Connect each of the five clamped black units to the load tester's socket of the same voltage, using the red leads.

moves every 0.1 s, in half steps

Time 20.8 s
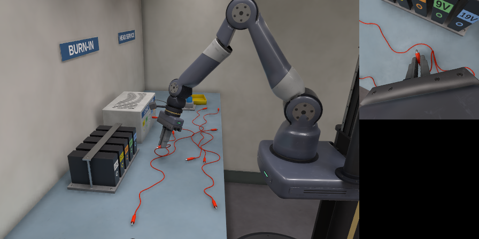C521 R483621484470593479445501583009e551500482

R491498526501538502500
R491498526501538502500
R491498523500536500500
R489498525500536500500
R489498525500536500500
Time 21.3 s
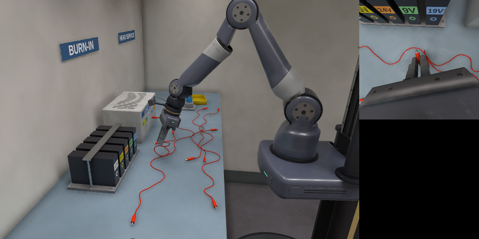C521 R480621492464593492481501598009e551500482

R488498526500536500500
R487502524500536500500
R485504523500534500500
R479510518500522500500
R475516514500510500500
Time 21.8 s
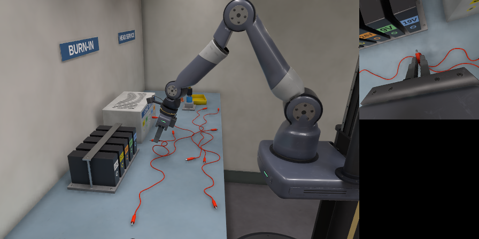C521 R475622498464593503511501599009e548502482

R482512507
hold
hold
hold
R479508502
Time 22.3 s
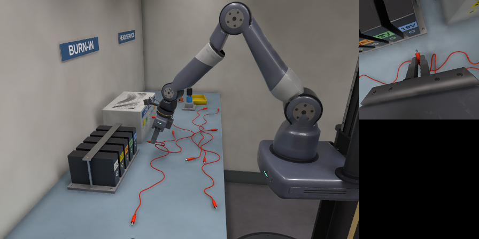C521 R473623499464593504512501599009e546504482

R455516506500500503500
R453516506
R463512503
R480506501
hold
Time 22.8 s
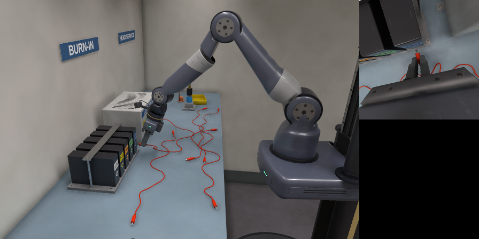C521 R462627500463593504512501599009e539510483

hold
hold
R498498501
R491498502
R488498502
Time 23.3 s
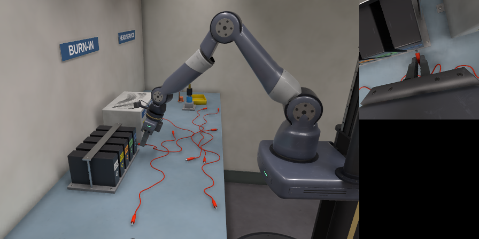C521 R461627500463593504512501599009e539511483

R488498502
R488498502
R486498502
R481498503
R479498502
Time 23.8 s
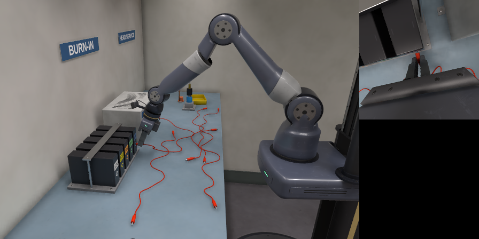C521 R459627500464593503512501599009e537513484

R474498504
R474498504
hold
hold
R471500503
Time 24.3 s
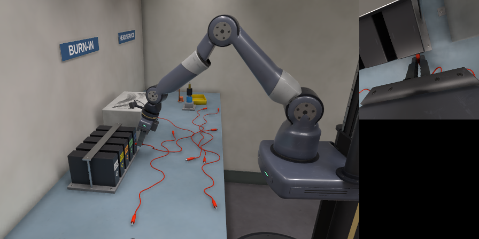C521 R458627501466594503512501599009e536514484

R467500504
hold
hold
hold
R488500502
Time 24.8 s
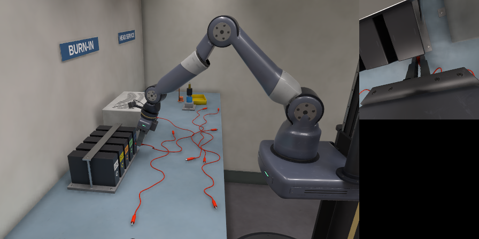C521 R458627501466594503512501599009e536514484

R501500502
R506500500
hold
hold
R503500500500500500516
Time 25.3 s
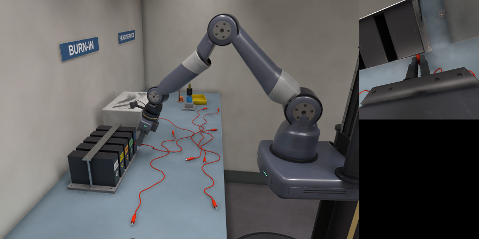C521 R458627501463593504512501599009e537513484

hold
hold
R503498500
hold
hold
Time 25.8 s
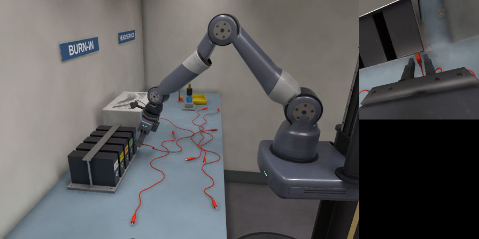C521 R458627501463593504512501599025e537513484

R520478496500494500500
R539460488500486500500
R544454471500476500500
R535464452500468500500
R521476435500464500500
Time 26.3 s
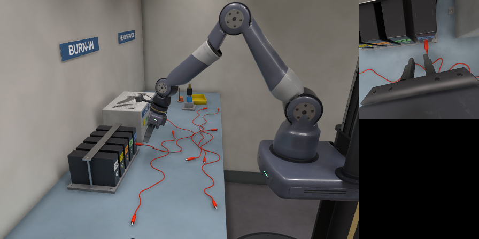C521 R467618493463593496492501600025e545504481

R510488426500464500500
R502496422500464500500
R499500422500464500500
R497502422500462500500
R497502422500464500500
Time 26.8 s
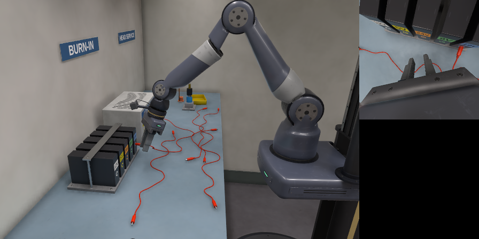C521 R467618471466593484458500591025e545503474

R498502423499464498500
R499500425499464498500
R499500425500464500500
R499502422498464501500
R499502422498464501500
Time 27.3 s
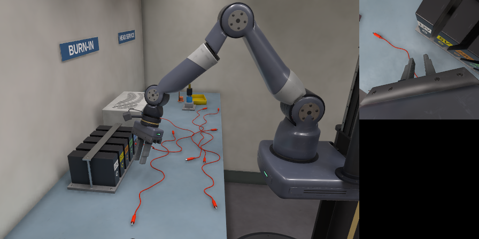C521 R466619449474593473429500571025e542505466

R499500425500464500500
R499500425500464500500
R501500423500464500500
R501500423498464501500
R499502425498464501500
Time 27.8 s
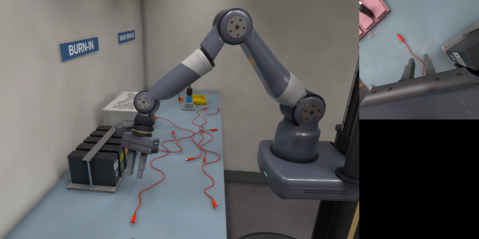C521 R466619430483593467411500545025e538509458

R500502426500464500500
R500506426500464500500
R502514428497464500500
R504522434497466500500
R505528444500474500500
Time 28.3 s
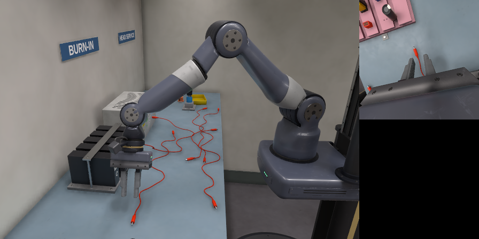C521 R466623408497593463400500510025e533517448

R505530456500482500500
R503520476498490501500
hold
hold
R501498502500500500500
R501498502
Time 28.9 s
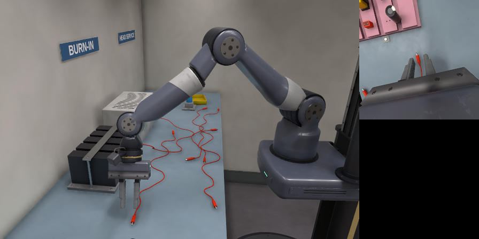C521 R466627403499593462400500503025e531521445

R503500503
R507516505
R512532508
R512538508
R510536505
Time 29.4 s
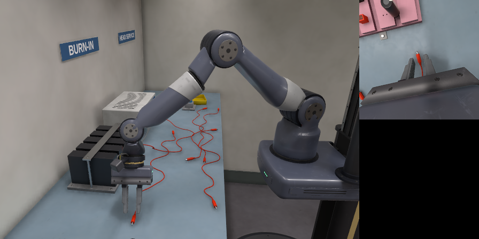C521 R468633404499593462400500503025e529524444

R505528503
R503520503
R501510502
hold
hold
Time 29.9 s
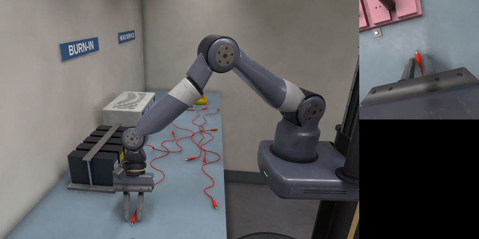C521 R468638404499593462400500503025e528526444

R503496500500500500475
hold
R501498502
hold
hold
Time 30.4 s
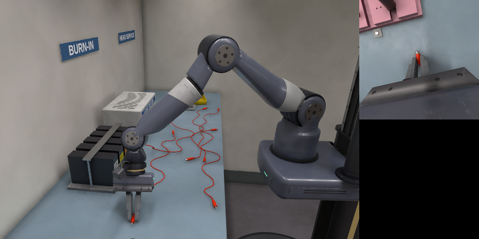C521 R468638404499593462400500503010e528526444

hold
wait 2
R502472509500510500500
R500446516500520500500
R501436526500526500500
R501442536500532500500
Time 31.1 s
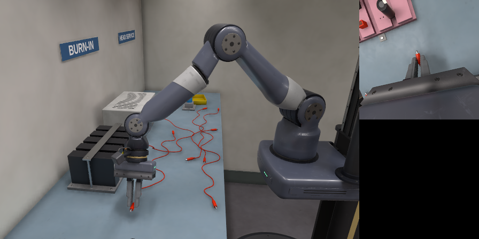C521 R468628408493593463402501520009e532519446

R502452548500536500500
R502466558500538500500
R503480566501538502500
R504488570501536502500
R505494571500536500500
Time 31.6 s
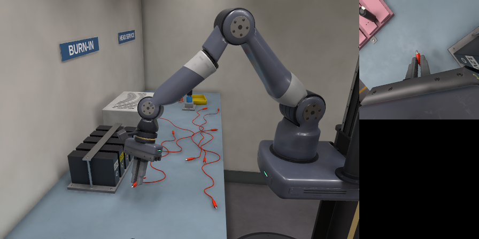C521 R468621425480593468415500553009e539509454

R505496571500536500500
R504496570500536500500
R504496570500538500500
R505496571500538500500
R505496571500536500500
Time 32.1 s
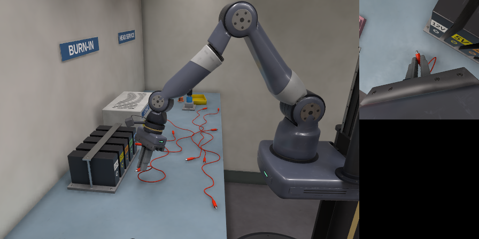C521 R469620445470593476439501579009e543504462

R505496571502536499500
R507496573502538499500
R505496571500538500500
R505496571500536500500
R505498574501536502500
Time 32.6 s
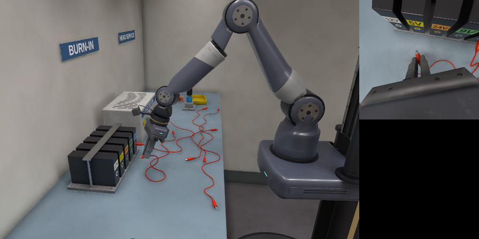C521 R470620465465593488470501595009e546502468

R507498573501538502500
R503498571500538500500
R496502569500536500500
R482514562502536499500
R469522550500534500500
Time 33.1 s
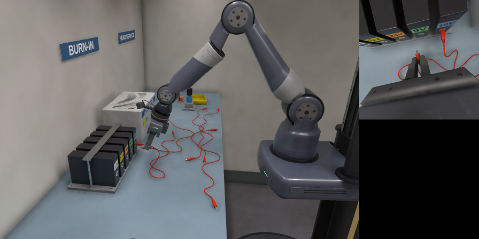C521 R468622483463593501505501600009e545503474

R463528531500522500500
R466524513500510500500
R481514503
R496504501
hold
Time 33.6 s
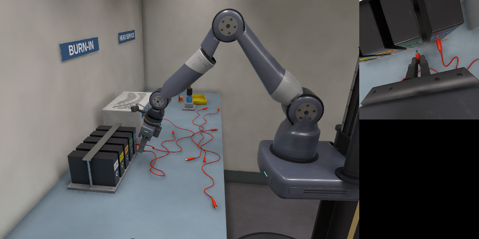C521 R462626486463593504513501599009e539509476

hold
R494500500
R486500502
R484500503
R487500503
R488500502
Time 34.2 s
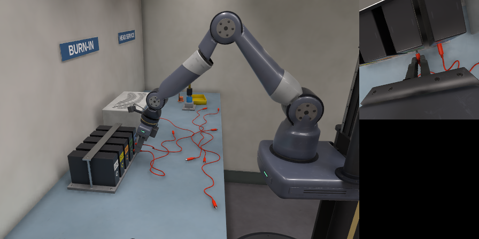C521 R459627486464593504513501599009e537511476

R488498502
R484498503
R479498502
R474498504501500504500
R471498503
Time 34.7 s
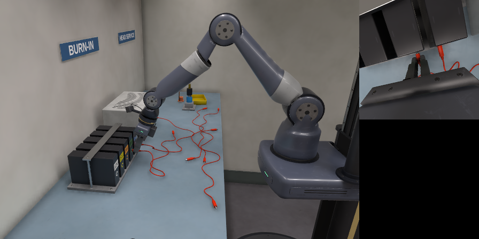C521 R457627487466594504513501599009e536512476

hold
hold
hold
R493498501
R503498500
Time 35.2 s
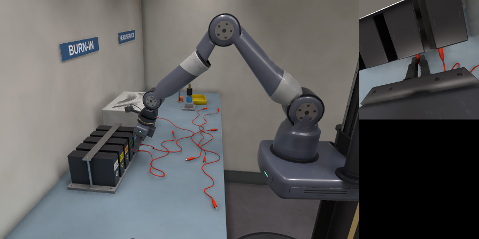C521 R457627487464593504513501599009e536512476

R504498499
hold
hold
R503498500500500500515
hold
hold
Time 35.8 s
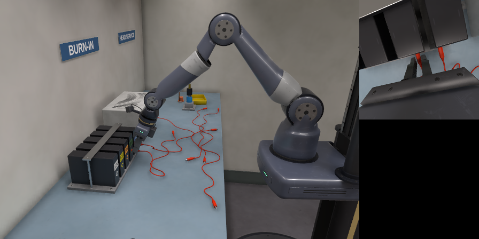C521 R457627487463593504513501599019e536512476

hold
R503498500
hold
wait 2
R520480499500506500500
R538462502500514500500
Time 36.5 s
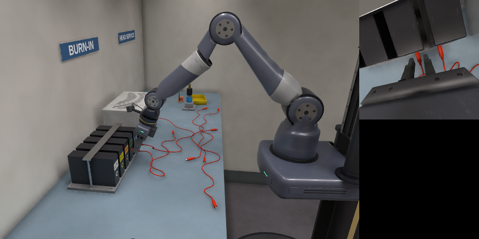C521 R458625486464593505515501599024e538510476

R549456514501524502500
R550464531500532500500
R543476550500534500500
R535488562500534500500
R530496569500534500500
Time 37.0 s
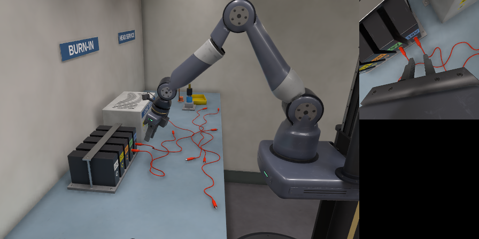C521 R470617497466593515542501591024e547502477

R525500570500534500500
R525502570500536500500
R525504570501536502500
R525502570501534502500
R525502570502534499500
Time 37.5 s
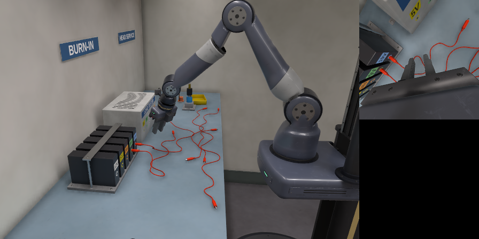C521 R477618516472593525570501572024e548502484

R524502569502534499500
R524502569500536500500
R525502570500536500500
R525502570501534502500
R527506569501534502500
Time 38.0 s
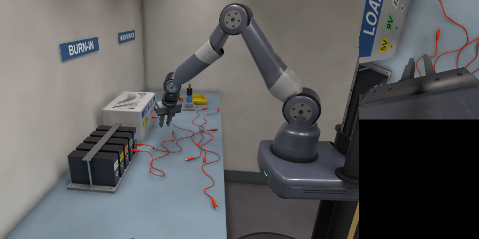C521 R483619536482593533590501544024e548505492

R527508566502534499500
R527516566502536499500
R526522562501534502500
R524528550501526502500
R521530537500518500500
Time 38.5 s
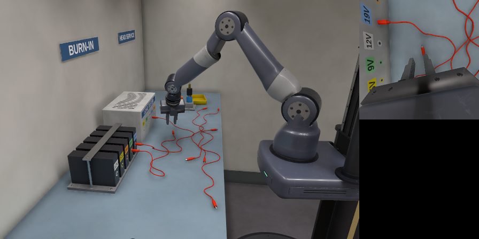C521 R490625553493592538599501515024e546511500

R512520521502510499500
hold
hold
hold
R501516502
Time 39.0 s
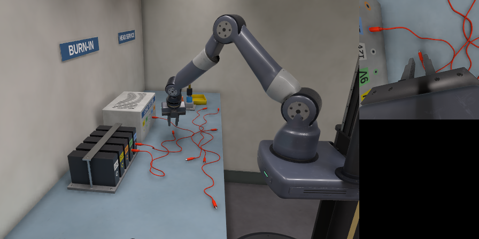C521 R492627555496592538599500510024e545513502

R501534502
R503542503
R501536502500498503500
R503528500
R502518499
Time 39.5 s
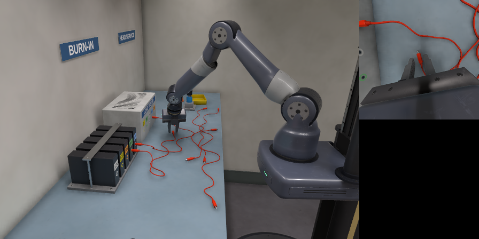C521 R492637556494592538599502511024e541518505

R502510499
hold
hold
R502498499500500500475
hold
